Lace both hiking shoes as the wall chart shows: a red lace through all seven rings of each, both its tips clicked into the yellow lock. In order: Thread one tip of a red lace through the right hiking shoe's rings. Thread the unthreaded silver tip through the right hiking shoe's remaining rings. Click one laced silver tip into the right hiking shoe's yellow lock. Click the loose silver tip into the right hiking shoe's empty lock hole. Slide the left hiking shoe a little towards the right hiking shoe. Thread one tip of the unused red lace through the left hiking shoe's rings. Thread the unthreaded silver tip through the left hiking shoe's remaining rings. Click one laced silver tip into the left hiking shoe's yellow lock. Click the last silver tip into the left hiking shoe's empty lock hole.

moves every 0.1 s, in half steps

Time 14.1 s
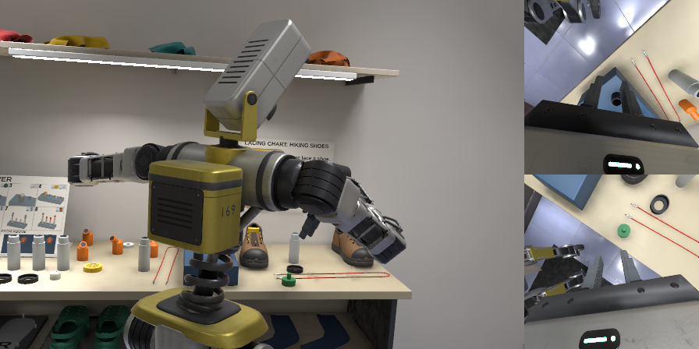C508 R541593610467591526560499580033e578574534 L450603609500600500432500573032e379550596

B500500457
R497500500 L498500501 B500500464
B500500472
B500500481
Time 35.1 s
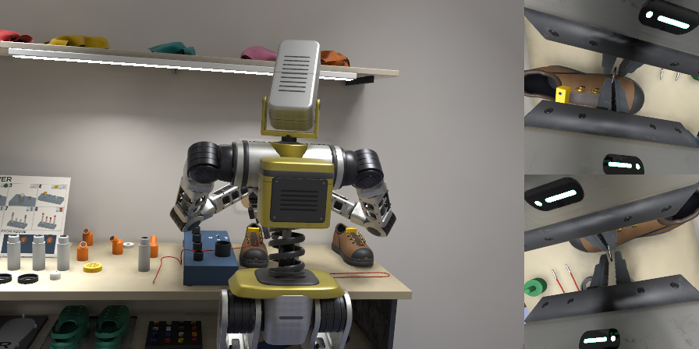C508 R518615683460590514496483598013e601584641 L512614682528594518504517402004e446586628

R471476508501504479500 L455480508501504479500
R456470512501506469500 L433482515501506469500
R452482513501506469500 L431496516501506469500
R453496515500504472500 L436512516500504472500
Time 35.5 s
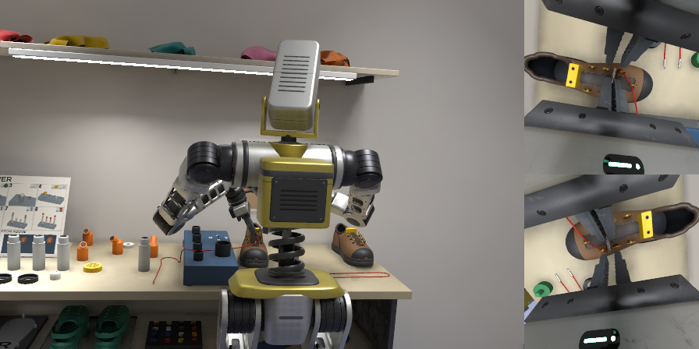C508 R509610685480597516496483598013e586579650 L498612685548586517504517402004e434587621

R451508516502504473500 L440522517502504473500
R453514515501504476500 L444528519501504476500
R459518512501504479500 L454528516501504479500
R472522510502502486500 L472526510502502486500
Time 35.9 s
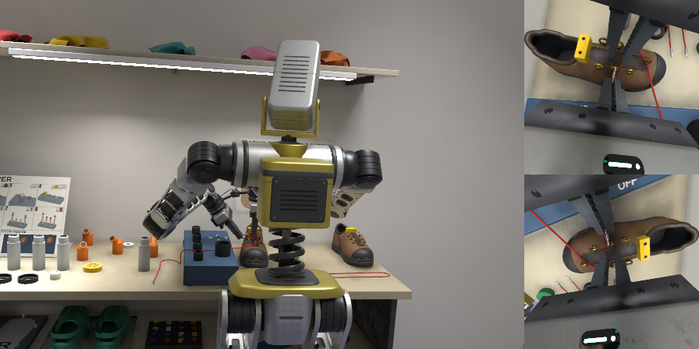C508 R500613688497598517496483598013e568574654 L488617688562577516504517402004e428589614

R485526504 L493524503501502494500
R493520501500500500500 L506518501
R497510500 L506508501
L507500499
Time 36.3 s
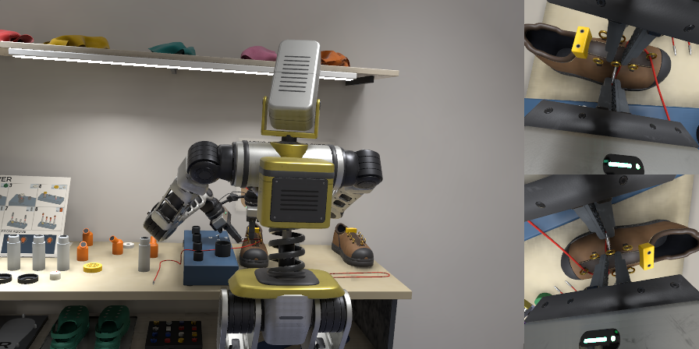C508 R498617689499598517496483598013e564575653 L487621689564575516504518402004e429590613

L514496499
L520492499
L523492500
L517494499
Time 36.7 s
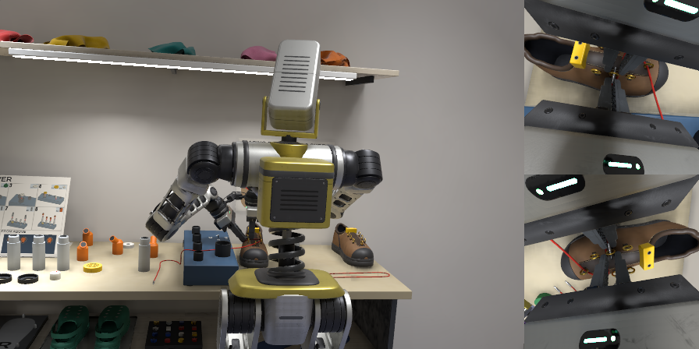C508 R498617689499598517496483598013e565575653 L492619689564575516504518402004e431590614

hold
hold
R500500500500500500487
hold
hold
